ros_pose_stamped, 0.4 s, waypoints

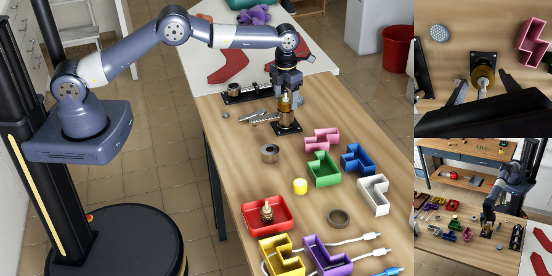R 700 177 907, -1 -1 -100, 68 -74 0, 72. Camera 778 -1106 1750, -22 77 -60, 98 19 -10
pose: {position: {x: 0.7002, y: 0.1772, z: 0.9075}, orientation: {x: 0.932, y: 0.363, z: -0.003, w: 0.002}}
gripper: {position: 0.0720}

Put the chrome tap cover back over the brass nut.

pose: {position: {x: 0.6940, y: 0.1571, z: 0.9384}, orientation: {x: 0.836, y: 0.548, z: 0.023, w: 0.028}}
gripper: {position: 0.0790}
